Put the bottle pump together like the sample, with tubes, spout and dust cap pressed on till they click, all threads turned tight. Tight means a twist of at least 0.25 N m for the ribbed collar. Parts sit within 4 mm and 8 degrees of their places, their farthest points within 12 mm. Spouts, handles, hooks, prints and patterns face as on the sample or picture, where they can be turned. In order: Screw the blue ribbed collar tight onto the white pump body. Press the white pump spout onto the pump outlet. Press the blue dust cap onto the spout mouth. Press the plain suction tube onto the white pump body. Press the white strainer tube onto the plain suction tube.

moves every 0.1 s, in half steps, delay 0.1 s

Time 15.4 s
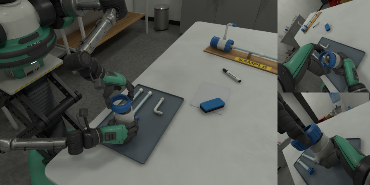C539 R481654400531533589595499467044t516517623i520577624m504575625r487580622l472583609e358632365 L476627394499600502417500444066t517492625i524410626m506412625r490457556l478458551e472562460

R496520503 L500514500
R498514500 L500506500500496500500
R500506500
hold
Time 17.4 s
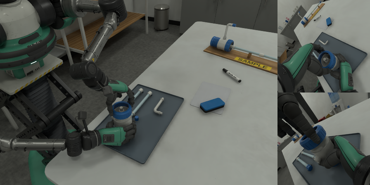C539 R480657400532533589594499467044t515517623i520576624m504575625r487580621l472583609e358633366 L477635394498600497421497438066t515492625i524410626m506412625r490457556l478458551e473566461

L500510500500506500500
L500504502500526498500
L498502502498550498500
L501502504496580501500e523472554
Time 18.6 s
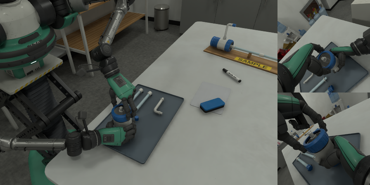C539 R480657400532533589594499467044t515517623i521576624m504575625r487580621l473583609e358633366 L478637395497600499435499576066t515492625i524410626m506412625r490457556l478458551e481558493

L502500500498578500500
Ri500474494l500496501 L504500499496568501500
L504498499496564501500e505540515
L504500499498566500500
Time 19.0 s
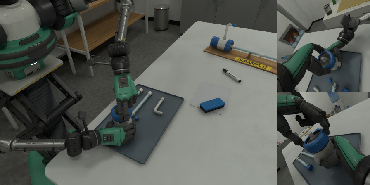C539 R480657400532532589594499467043t515517623i521576624m504575625r487580621l472583609e358634366 L478638394496600500491500600066t515492625i524410626m506412625r490457556l478458551e481558498

Rl500498500 L502500500498572500500
R500500498500500500500 L502502498498578500500
R500500498 L502502498500588500500
L502502498500602498500e496546429
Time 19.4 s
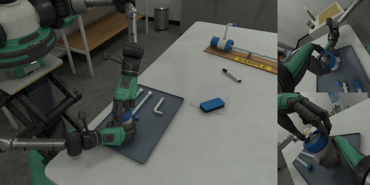C539 R480657400532533589594499467043t515517623i521576624m504575625r487580621l473584609e358633366 L478637394497600501534501594066t515492625i524410626m506412625r490457556l478458551e482568497

Rt502546484l500496501 L500502498498616498500
L499502496496622499500e478522382
L499502496498624500500
Rl500498500 L497502496498624498500
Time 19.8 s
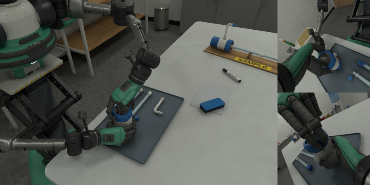C539 R480657400532533589594499467043t515517623i521576624m504575625r487580621l472583609e358633366 L478637394498600501589501545066t515492625i524410626m506412625r490457556l478458551e480576480

L496502499498616498500e447498378
L496500499500604498500
L498500500500582498500
L500500500500552498500
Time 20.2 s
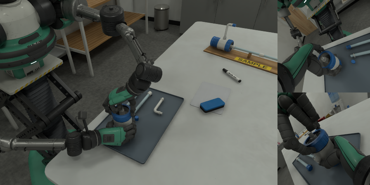C539 R480657400532533589594500467043t515517623i521576624m504575625r487580621l473584609e358633366 L478638393499600500592501461066t514492625i524410626m506412625r490457556l478458551e468576453

L500500502502526500500
hold
hold
hold
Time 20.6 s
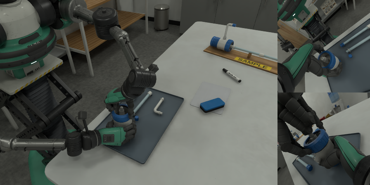C539 R480657400532533589594500467043t515517623i521576624m504575625r487580621l473584609e358633366 L478638393499600500584501446066t514492625i524410626m506412625r490457556l478458551e466576451

hold
Lt506444481i497531496m500530493
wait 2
L500500502500500500500t503467494i498518499m500517497
L500500502500496500500t500497500i500502500m500502500
L502500502500474502500t500501500i500499500m500499500
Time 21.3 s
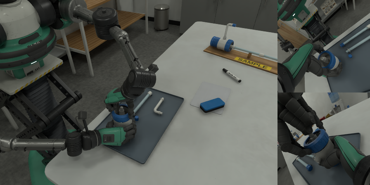C539 R480657400532533589594500467043t515517623i521576624m504575625r487580621l473584609e358633366 L478638393500600500584500446067t514493624i523410626m506411625r490457556l478458551e467576451

L502500500500448502500t500501500i500498500m500499500
L504500501502414502500t501501500i500498500m500499500e545502571
L504500501502390502500t501502500i500498500m500498500
L505500503502376502500t502507499i500493500m500493500r500502502l500501501e556496625
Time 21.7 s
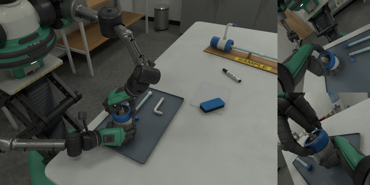C539 R480657400532532589594499467043t515517623i521576624m504575625r487580621l473584609e358633366 L478638393500600502599501485073t514495624i524407626m506408625r490457556l478458551e474577464

L503498504502372502500t501511499i500489499m500488500r500501504l501502505
L501498506502372502500t501507500i500492500m500492500r500501503l500501504e535482634
L499498504500374502500t500501501i500498500m500498500r500501506l500501503
L498496502498388502500i500503501m500503500l500500502e511460596
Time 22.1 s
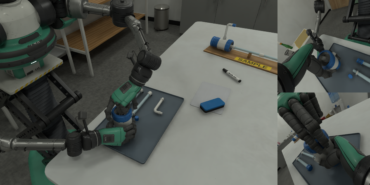C539 R480657400532533589594499467043t514517623i521576624m504575625r487580621l473584609e358634366 L479638394498600503575499566093t515505624i524396625m506398625r490459560l478460555e482574489

Rm501484493l500497500 L498494500498402502500t500498500i500504500m500505500r500501505e502440563
L498496502500414502500i500502499m500505500r500500502l501500502
L496500503500424502500t500499500i500501499m500504500r500500502e495426513
Rl500495501 L496500503500432502500i500499498l500500502
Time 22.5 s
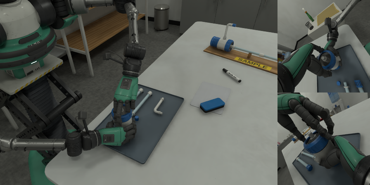C539 R480657400532533589594499467043t514517623i521576624m504575625r487580621l473584609e358633366 L478638394496600501518499598084t515502624i524404627m506403625r490460565l479460557e481561497

L496500503500438502500i500497497l500500502e493450495
L495500503502438502500i500499497e498492502
Rt503546484l500497500 L496502503504426501500i500501499e506540509
L500498500504414499500e509572502
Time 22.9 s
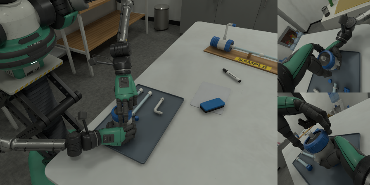C539 R480657400532533589594499467043t514517623i521576624m505575624r487580621l473583609e358633366 L478638395495600500474498597083t515502625i524403624m506405625r490460566l478461559e481558497

L500502500502402500500
Rm500484494l500495501 L500500500502388500500
L498498498504378499500t500496500i500507501m500504500
L496500499506374499500m500505500
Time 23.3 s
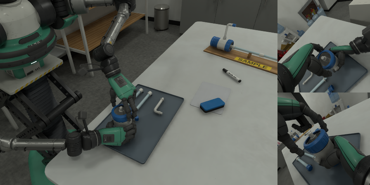C539 R480657400532533589594499467043t515517623i521576624m505575624r487580621l473583609e358633366 L478638395495600498424498565082t515502625i524404625m506405625r490460566l479461559e482566493

Rl500497500 L495500497506372501500t500496500i500506500m500505500e478526388
L495500497506372501500t500496500i500499500m500505500
L495500497506382501500t500496500m500505500
Rl500496501 L494502499504406501500t500501500m500501500e469524429
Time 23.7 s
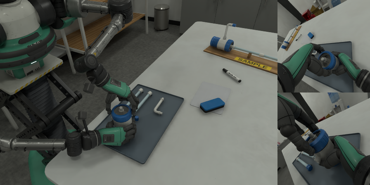C539 R480657400532533589594499467043t514517623i521576624m504575625r487580621l473584609e358633366 L477637394498600496404497473072t514497624i524409625m506411625r490460566l479461559e476574468

L496500501504436501500t501490500i499507500m500505499r500500499l500500499e478502451
L498498500t502476499i499515500m500511498r500500497l500500498
L500500500500506500500t503462495i499520499m500518497l501500497e502482498
L500498502498544500500r500500497e516474527
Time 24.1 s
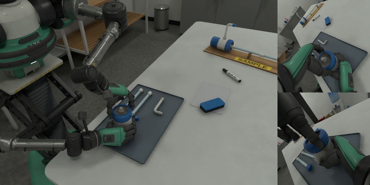C539 R480657400532532589594499467043t514517623i521576624m504575625r487580621l473584609e358633366 L477638394498600497420497440068t514494625i524411625m506412625r490460564l478461558e474573462

L503498504498578500500t503463494i498521499m500519497r500500497l501499498
Rt504546484l500497500 L503500504498606500500r500500497l500500498
L503500504496620499500r500500497l500500498
L500500502496624499500
